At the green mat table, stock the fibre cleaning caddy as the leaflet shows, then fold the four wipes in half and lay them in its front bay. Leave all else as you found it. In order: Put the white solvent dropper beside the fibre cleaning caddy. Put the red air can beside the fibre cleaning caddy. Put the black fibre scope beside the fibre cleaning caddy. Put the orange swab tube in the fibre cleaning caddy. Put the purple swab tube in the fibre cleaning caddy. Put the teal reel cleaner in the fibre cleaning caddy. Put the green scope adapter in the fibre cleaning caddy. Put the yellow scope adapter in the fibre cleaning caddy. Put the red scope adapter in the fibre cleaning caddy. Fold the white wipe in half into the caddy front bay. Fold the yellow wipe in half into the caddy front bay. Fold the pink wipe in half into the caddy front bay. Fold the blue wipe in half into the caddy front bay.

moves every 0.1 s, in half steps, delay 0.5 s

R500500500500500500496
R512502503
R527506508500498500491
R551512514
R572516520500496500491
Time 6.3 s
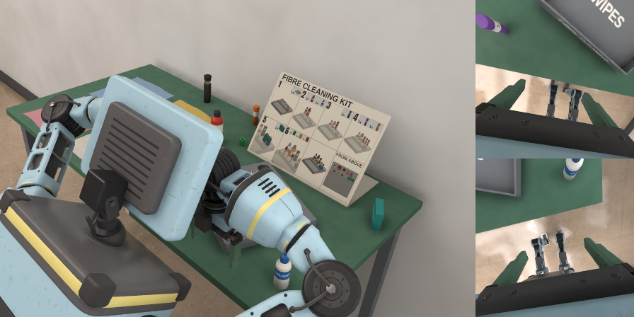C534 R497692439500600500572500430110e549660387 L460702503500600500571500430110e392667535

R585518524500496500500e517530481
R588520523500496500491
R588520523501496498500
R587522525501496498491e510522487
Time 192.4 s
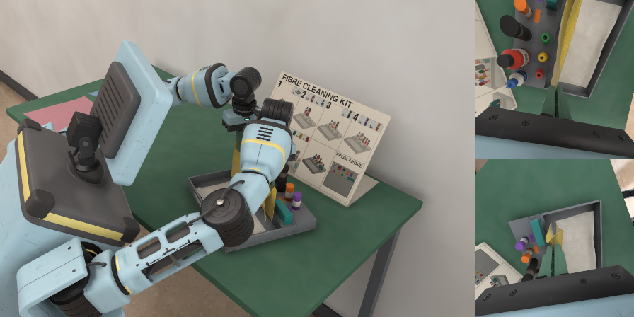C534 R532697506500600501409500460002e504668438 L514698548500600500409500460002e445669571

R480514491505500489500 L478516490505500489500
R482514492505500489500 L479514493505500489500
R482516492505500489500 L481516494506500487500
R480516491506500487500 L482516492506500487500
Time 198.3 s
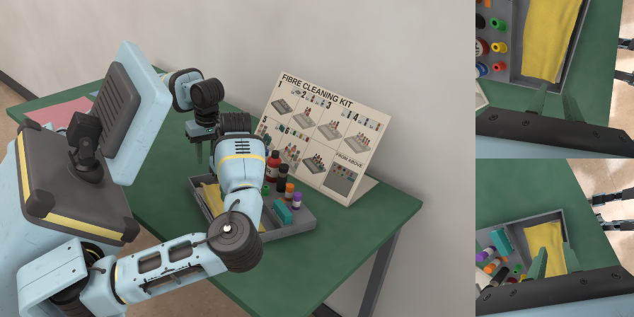C534 R506700495500600500408500460031e508667421 L488700536500600500408500460031e433669585

B498507503
B497510504
B496512505
B496515506
B495517507
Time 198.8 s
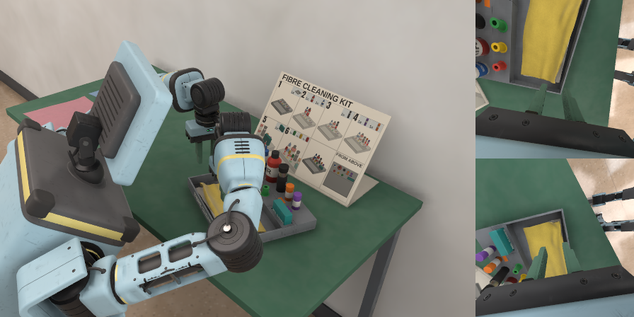C534 R505700496500600501408500460031e507667422 L488700537500600500408500460031e432669586

B494519507
B493521508
B493523509
B493525510
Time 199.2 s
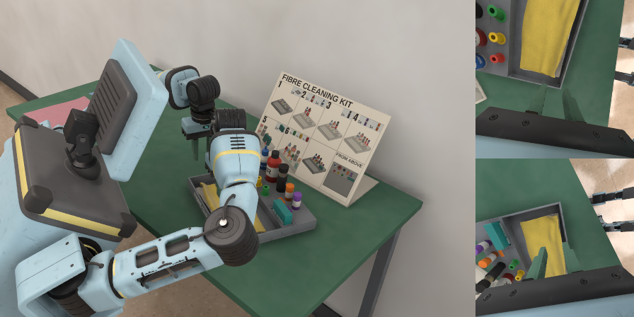C534 R502699500500600501409500459031e505667426 L484700541500600500409500459031e429669589

B492527511
B491529512
B490531512
B490532512
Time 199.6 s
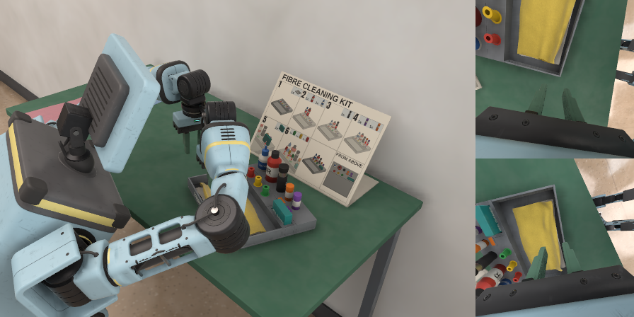C534 R495699511500600501410500457031e499667438 L476700551500600500410500456031e418669599

B490533513
B490534514
B489536514
B489537515
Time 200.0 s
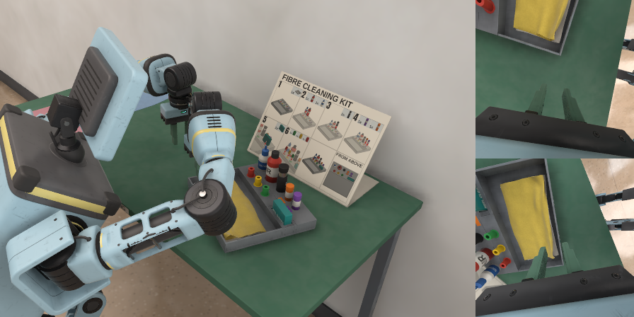C534 R486700522500600501411500454031e493667448 L466700562500600500411500454031e408669607

B488538515
B488538515
B488539515
B488539516
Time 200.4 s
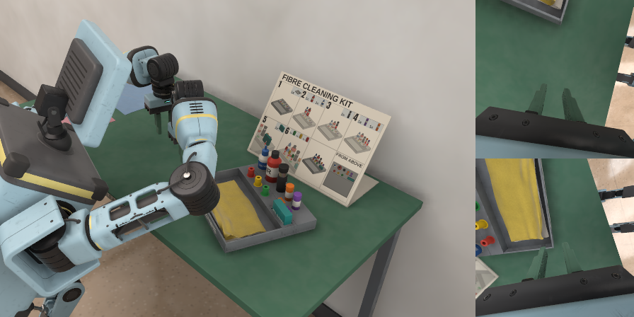C534 R472700540500600501413500450031e481667468 L450700579500600500413500450031e388669623

B488539516
B488540516
B488540516
B488539516
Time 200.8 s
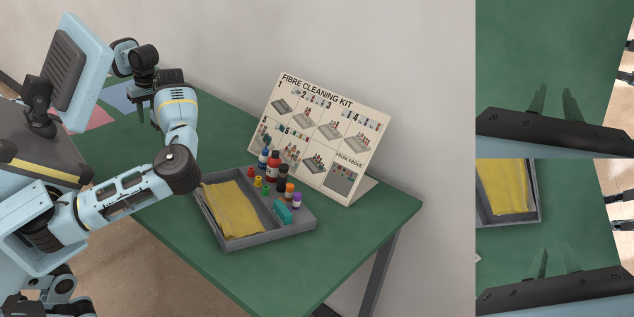C534 R457699557500600501416500446031e469667486 L433700595500600500416500446031e368669636

B488539515
B488538515
B488538515
B488537515
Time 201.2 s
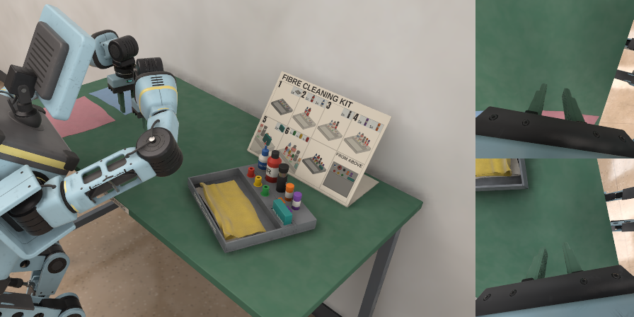C534 R440699574500600500418500442031e455667504 L414700611500600500419500442031e348669649

B489536514
B489535514
B490533513
B490532513
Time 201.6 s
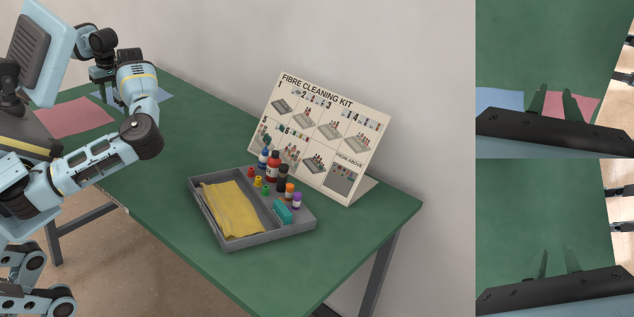C534 R425699588500600500421500439031e445667516 L398700624500600500421500439031e332669658

B491531513
B491529512
B491528511
B492525510
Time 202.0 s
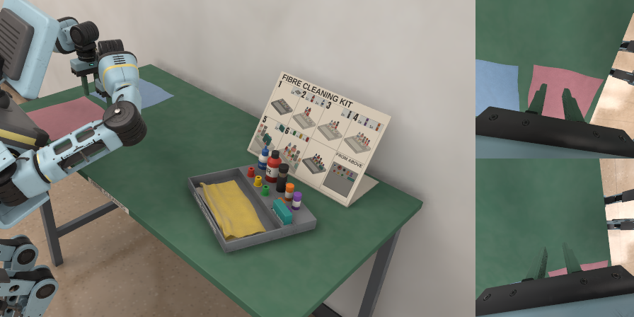C534 R406699604500600500424500435031e428667535 L377700638500600500424500435031e308669670

B493523509
B494522508
B494520508
B495517507
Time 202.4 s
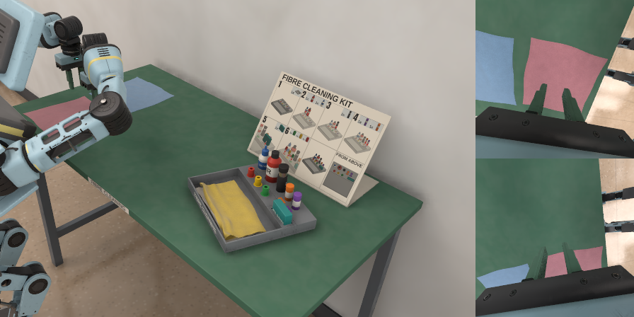C534 R392700615500600500426500432031e417667547 L361700648500600500427500432031e292669677

B496515506
B496512505
B497510504
B498508503
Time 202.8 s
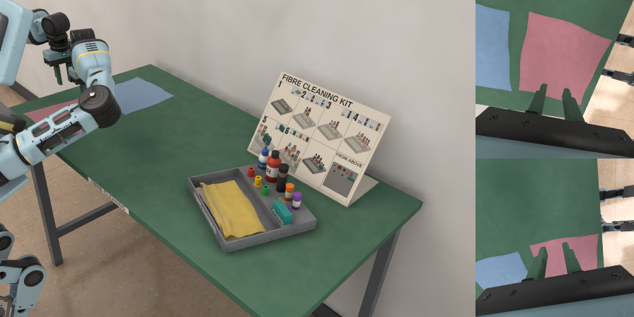C534 R380699623500600500428500430031e408667555 L349700656500600500429500430031e279669682

B498505502
B499503501
L501500498
hold
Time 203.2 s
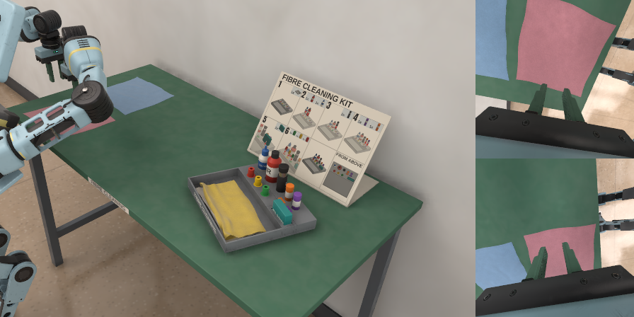C534 R374699628500600500429500429031e404667559 L343700660500600500430500429031e273669684

hold
hold
hold
R497512501 L499512502
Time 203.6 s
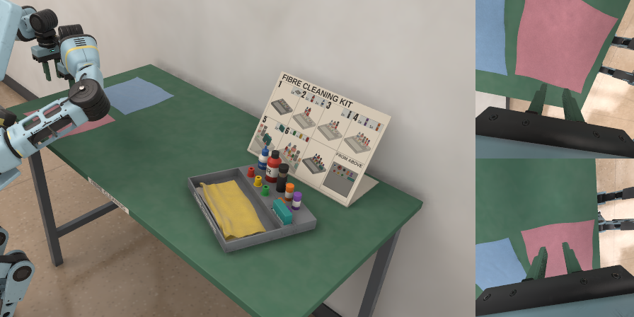C534 R371699630500600500430500429031e401667561 L339700661500600500430500428031e270669686

R496526500500502500500 L498526505500502500500
R493544501500504500500 L499544508500504500500
R490556502500506500500 L498556510500506500500
R488562503 L495562511500506500500
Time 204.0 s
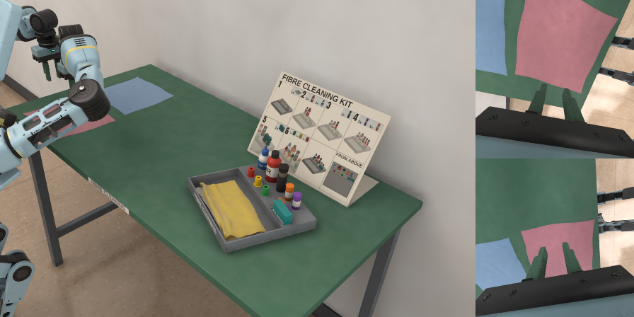C534 R371699630500600501430500429031e401667561 L339700661500600500430500428031e270669686

R490562502500504500500 L495562511500504500500
R493562501500504500500 L497562507500504500500e489526510
R495562502500504500500 L499562506
R496558500 L500558504500502500500
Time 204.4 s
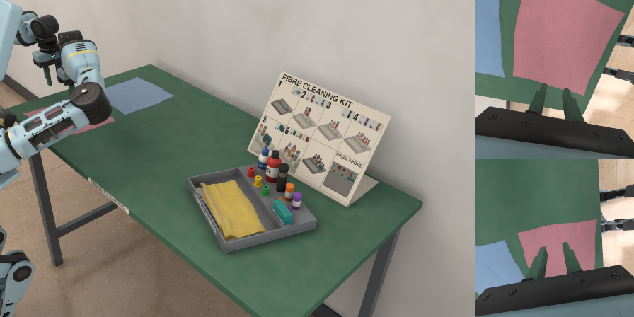C534 R370708630500600501428500431031e403671562 L339709663500600500428500430031e269674688

R497550501e504516502 L499550502
R498538499e504514502 L499538502
R498524499e501510503 L500526500
R500512500 L500512500
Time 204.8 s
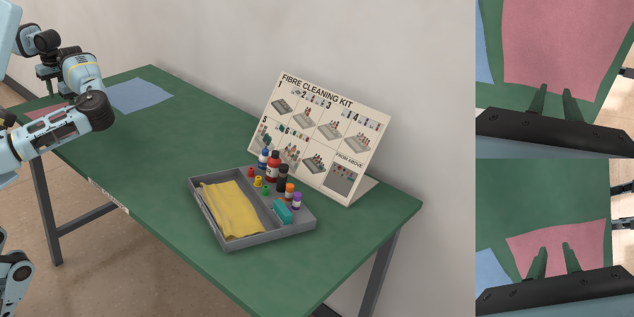C534 R368720630500600500426500432031e404676562 L338721664500600500426500432031e267680690

hold
R500500500
L500500500
hold
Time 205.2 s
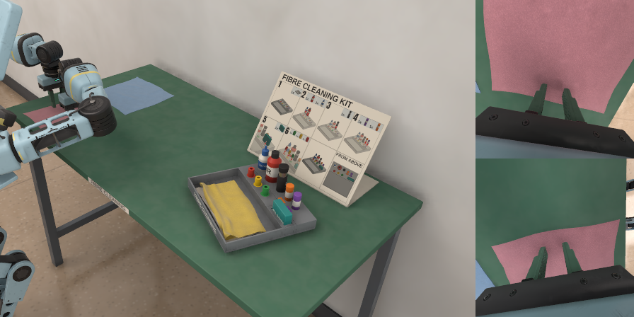C534 R367731630500600500426500433031e405682563 L338731665500600500426500433031e266686691

R500502500 L500504500
R500504500 L500506500
R500506500 L500506500
R500506500 L500506500
R500506500 L500506500
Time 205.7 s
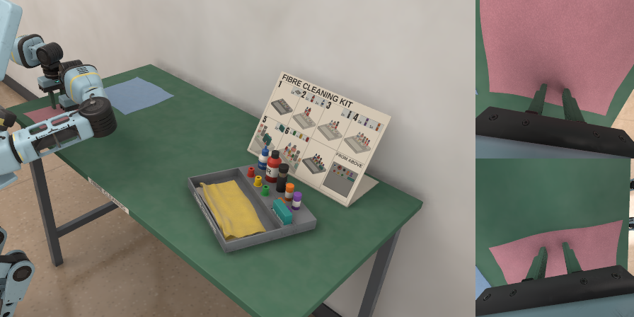C534 R367731630500600500426500433031e405682563 L338732665500600500426500433031e266686692

R500506500 L500508500
R500508500
hold
R500508500499500502503
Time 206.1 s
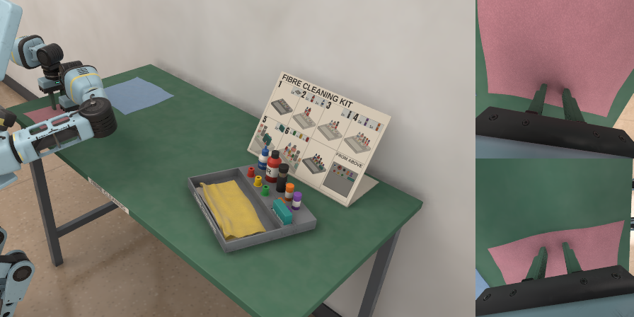C534 R367732630500600500426500433031e405682563 L338733665500600500426500433031e266686692

R500506500 L500506500
hold
hold
hold
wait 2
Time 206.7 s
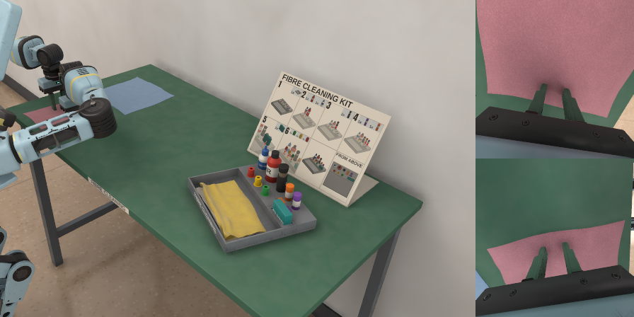C534 R367732630500600500426500433032e405683563 L338733665500600500426500433031e266687692

R498506499498500499493 L500506500500500500495
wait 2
R502506501
R502508501500500500494 L500506500500500500493
hold
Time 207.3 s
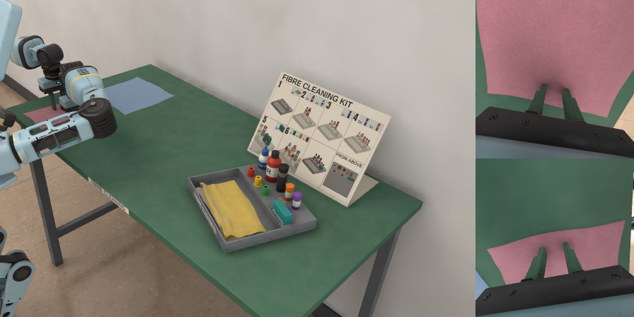C534 R367732630500600500426500433032e406683563 L338733665500600500426500433031e266687692

R502506501
L501508503
R502506501500500500492 L501508503500500500493
hold
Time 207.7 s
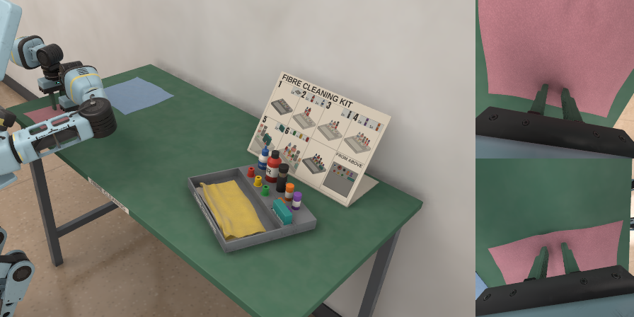C534 R367732630500600500426500433021e405683563 L338733665500600500426500433020e266687692

L502506501
R502508501
R502508501500500500495 L501506503500500500494
R502506501
L501508503
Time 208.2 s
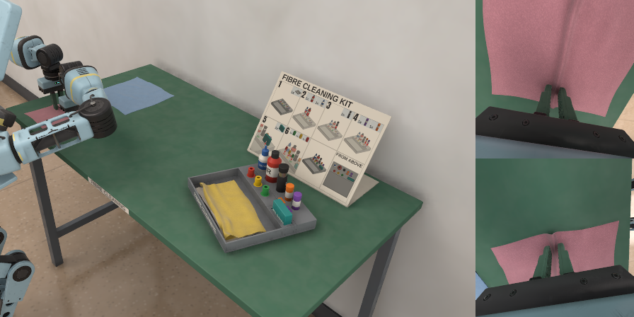C534 R367732630500600500426500433014e405683563 L338733665500600500426500433014e266687692

hold
R502508501500500500495 L501506503500500500495
R502508501500500500495
hold
R502506501 L502508501
hold
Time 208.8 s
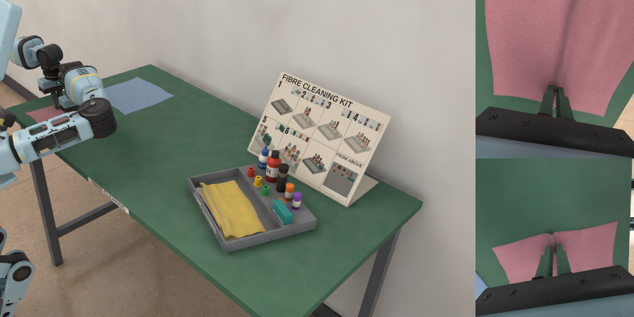C534 R367732630500600500426500433009e405683563 L338733665500600500426500433008e266687692

hold
R502508501 L501506503
hold
hold
R502506501
L502508501
hold
R502508501
L501506503
hold
R502506501
L502508501
hold
R502508501
L501506503
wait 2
R502506501
L502508501
hold
R502508501
L501506503
hold
R502506501
hold
L502508501
R502508501
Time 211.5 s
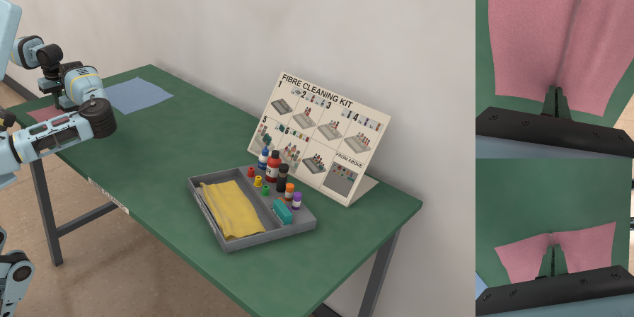C534 R367732630500600500426500433003e405683563 L338733665500600500426500433002e266687692

hold
L501506503
hold
R502506501
hold
L502508501
hold
R502508501
L501506503
hold
hold
R502506501
L502508501
hold
R502508501
L501506503
hold
hold
R502506501
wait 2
R502498501 L502498501
R502486501 L502486501
R502468501 L500468500
R500456500 L498456499
R498452499 L500452500
R500452500 L500452500
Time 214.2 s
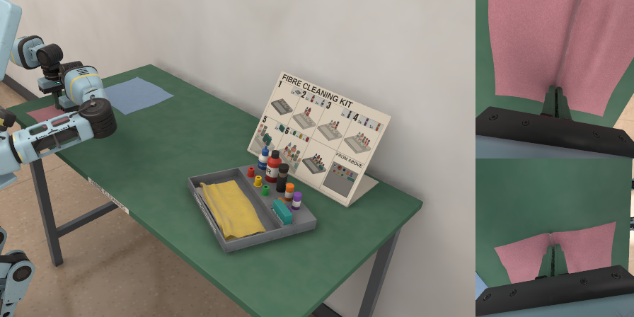C534 R367732630500600500426500433002e405683563 L338733665500600500426500433002e266687692

R500452500 L500452500
R500452500 L500452500
R500452500 L500452500e504468491
R500452500 L500452500e500466491
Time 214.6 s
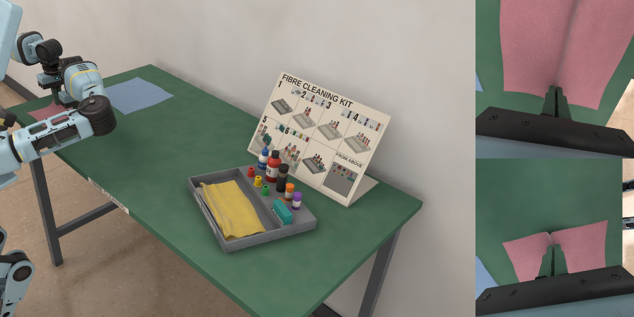C534 R367725630500600500426500433002e404679563 L338726665501600500426500433002e266683691

R501452503 L500452500e500464489
R503452503 L504452502e502458486
R506454507 L508454508e502462486
R510456511 L510456511
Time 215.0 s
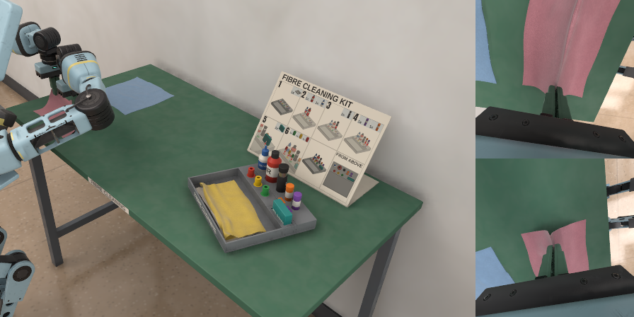C534 R367714630500600500426500433002e403674563 L338715665500600500426500433002e267678689

R517460516 L517460516
R522464520 L522464520
R523468523 L521468522
R519474521 L519474521
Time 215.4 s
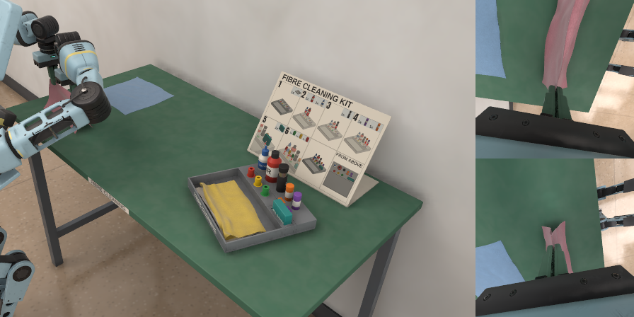C534 R368705631500600500426500433002e401670563 L338705665500600500426500433002e267671687

R515482515 L517480516
R510488511 L511488509
R507494505 L505494504
L501498503
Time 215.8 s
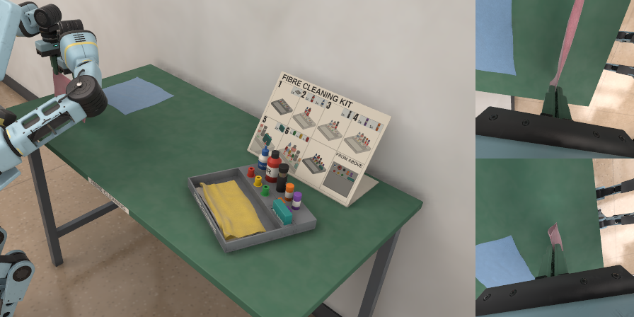C534 R371696634499600500426499433002e398666566 L342697668500600499426500433002e270667684

hold
hold
hold
hold
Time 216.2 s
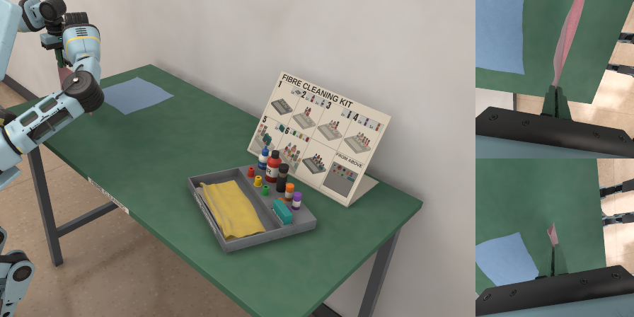C534 R374691638499600500426499433002e395664568 L345692672500600500426500433002e274665682

hold
hold
hold
hold
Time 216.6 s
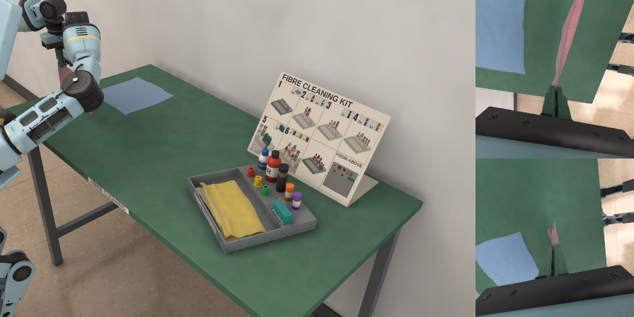C534 R375691638500600500426500433002e395664568 L346692672500600500426500433002e274665682

hold
hold
hold
B500499500
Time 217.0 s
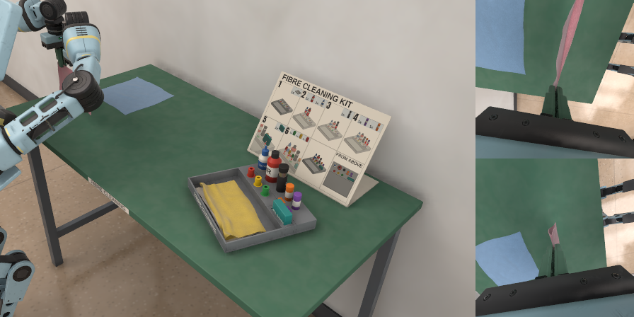C534 R375691638500600500426500433002e395664568 L345692672500600500426500433002e274665682

B501497499
B502495498
B502493497
B503490496
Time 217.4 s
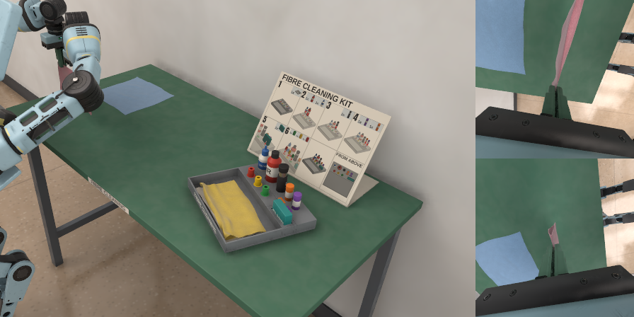C534 R375691638500600500426500433002e395664568 L345692672500600500426500433002e274665682

B503487495
B504485494
B505483493
B506481493
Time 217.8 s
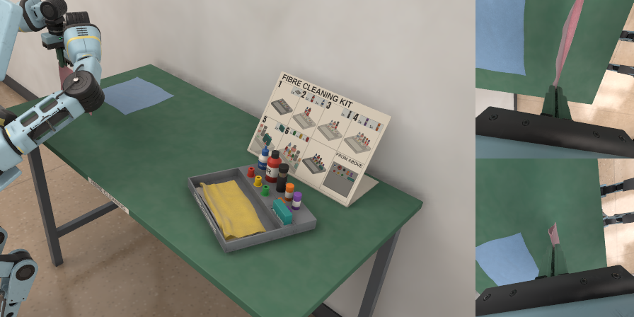C534 R376691637500600500426500433002e396664567 L347692671500600500426500433002e275665682

B506479492
B506477491
B507474490
B508472489
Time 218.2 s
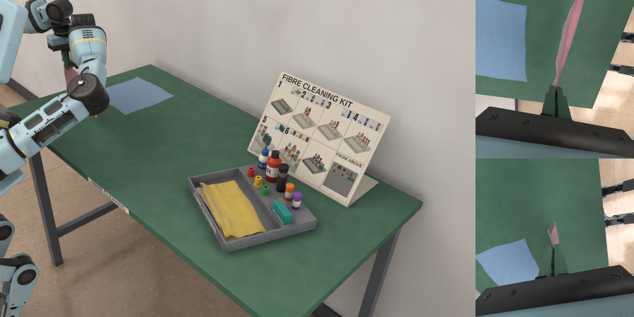C534 R382691633500600500425500434002e401664563 L353692668500600500425500434002e282665679

B508471488
B509470488
B509468488
B509466487
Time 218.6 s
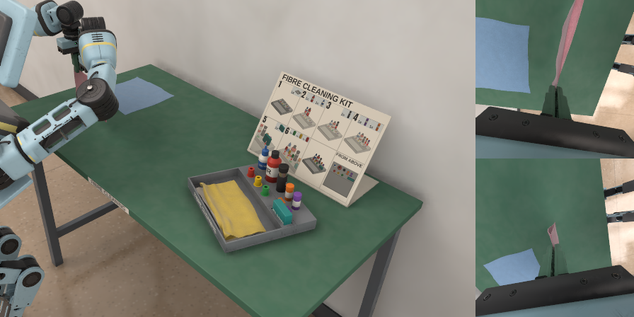C534 R392691626500600500423500436002e410664555 L365692661500600500423500436002e293665674

B510465486
B510463485
B510462485
B511462485
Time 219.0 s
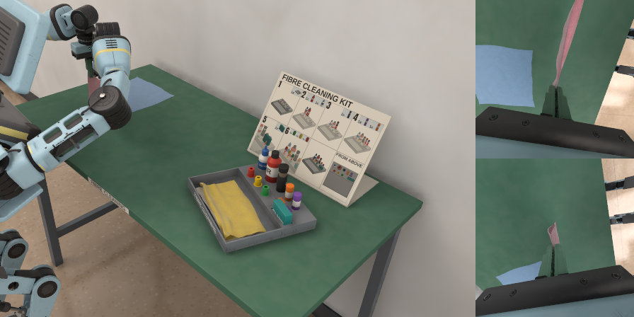C534 R408691614500600500421500439002e425664541 L382692650500600500421500439002e314665665

B511462485
B511461485
B511460485
B511460484
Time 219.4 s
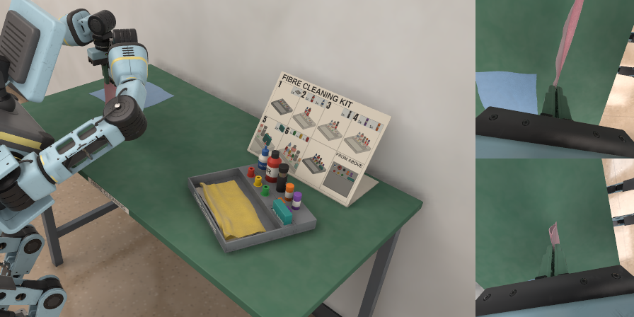C534 R423691601500600500418500442002e435664530 L398692639500600500418500442002e328665657

B511460484
B511460485
B511461485
B510461485
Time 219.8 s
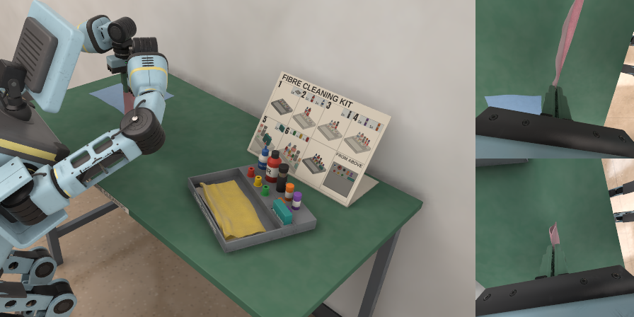C534 R442691584500600500416500446002e453664509 L420692623500600500415500447002e353665643

B510461484
B511462485
B511463485
B510464486
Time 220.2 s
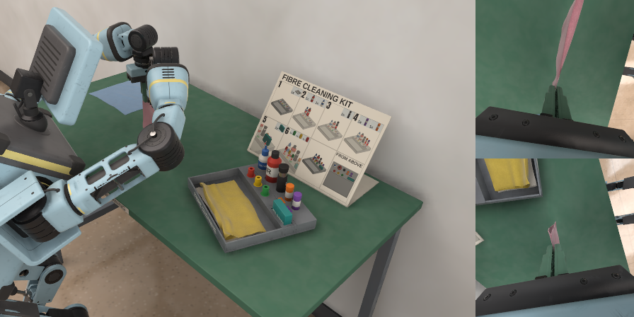C534 R458691569500600500413500450002e463664496 L437692608500600500413500450002e369665633

B509465487
B509467487
B509468487
B509469488
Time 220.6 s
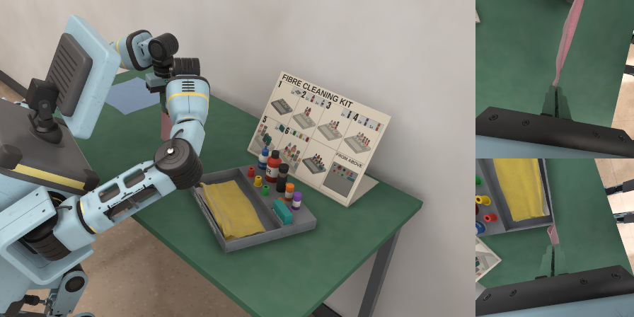C534 R474691551500600500411500454002e476664479 L454692591500600500411500454002e388665620

B508471489
B508473489
B507474490
B507476491
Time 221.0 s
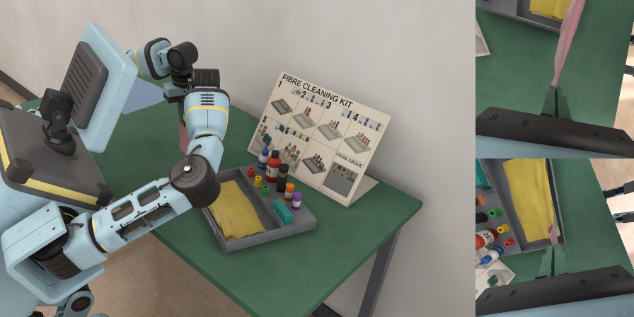C534 R489691533500600500409500458002e489664458 L472692574500600500409500459002e408665604

B506479492
B505481492
B505483493
B504486494
